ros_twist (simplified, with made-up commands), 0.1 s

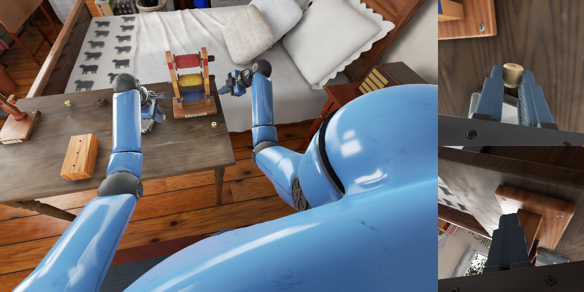R 667 -385 77, 58 40 -71, -81 30 -50, 0. L 674 -87 69, 16 -28 -95, -78 55 -29, 21. Base. Camera 91 -36 668, 47 -27 -84, -50 -86 0

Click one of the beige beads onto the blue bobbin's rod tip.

right_twist: {linear: {x: 0.000, y: 0.000, z: 0.000}, angular: {x: 0.00, y: 0.00, z: 0.00}}
right_gripper: {position: 0.000}
left_twist: {linear: {x: 0.144, y: -0.062, z: 0.030}, angular: {x: -0.46, y: -0.95, z: 0.35}}
left_gripper: {position: 0.000}
cmd_vel: {linear: {x: 0.000, y: 0.000}, angular: {z: 0.00}}
